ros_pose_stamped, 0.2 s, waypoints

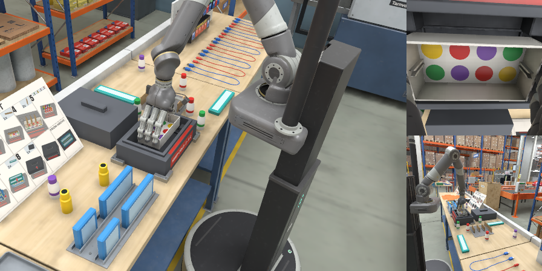R 393 234 117, -1 5 -100, -22 97 5, 152, tips 0 -102 171, 30 96 175, 0 96 175, -30 96 175. Base. Camera -308 1117 965, 39 -69 -61, -81 -57 12
pose: {position: {x: 0.3931, y: 0.2338, z: 0.1174}, orientation: {x: 0.110, y: -0.994, z: -0.024, w: 0.001}}
gripper: {position: 0.1523}
thumb: {thumb_x: 0.0000, thumb_y: -0.1023, thumb_z: 0.1706}
index: {index_x: 0.0303, index_y: 0.0964, index_z: 0.1747}
middle: {middle_x: 0.0000, middle_y: 0.0964, middle_z: 0.1747}
ring: {ring_x: -0.0303, ring_y: 0.0964, ring_z: 0.1747}
base: {forward: 0.0000, left: 0.0000, turn_left: 0.000}

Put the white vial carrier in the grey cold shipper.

pose: {position: {x: 0.3940, y: 0.2349, z: 0.1052}, orientation: {x: 0.114, y: -0.993, z: -0.024, w: 0.001}}
thumb: {thumb_x: 0.0000, thumb_y: -0.0927, thumb_z: 0.1758}
index: {index_x: 0.0303, index_y: 0.0895, index_z: 0.1777}
middle: {middle_x: 0.0000, middle_y: 0.0895, middle_z: 0.1777}
ring: {ring_x: -0.0303, ring_y: 0.0895, ring_z: 0.1777}
